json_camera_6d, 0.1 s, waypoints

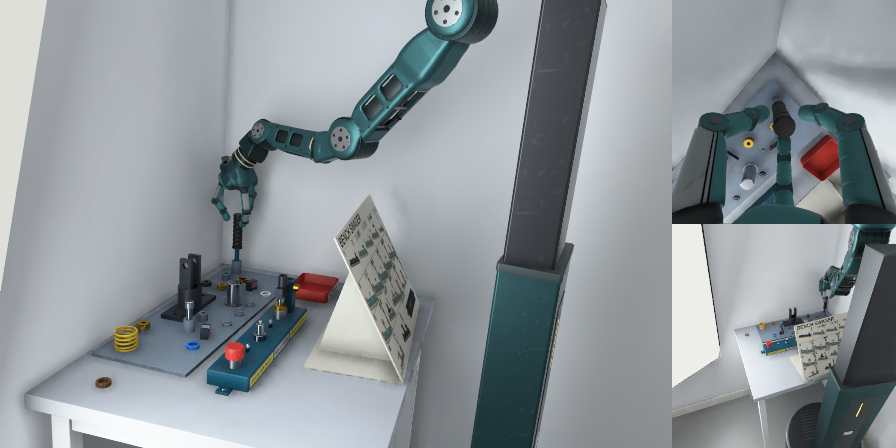R -254 -19 1591, -8 87 48, 100 8 2, 40, tips 0 -29 152, 25 14 152, -24 14 153. Base. Camera 563, 8 -97 -25
{"arm": {"position": [-0.254, -0.019, 1.591], "rotation": [0.023, -0.478, 0.878, 0.997, 0.078, 0.016], "gripper": 0.040, "thumb": [0.000, -0.029, 0.152], "index": [0.025, 0.014, 0.152], "middle": [-0.024, 0.014, 0.153]}, "base": [0.000, 0.000, 0.000]}

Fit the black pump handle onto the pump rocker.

{"arm": {"position": [-0.258, 0.018, 1.601], "rotation": [0.021, -0.481, 0.876, 0.997, 0.081, 0.021], "gripper": 0.041, "thumb": [0.000, -0.030, 0.152], "index": [0.025, 0.014, 0.152], "middle": [-0.025, 0.014, 0.153]}, "base": [0.000, 0.000, 0.000]}
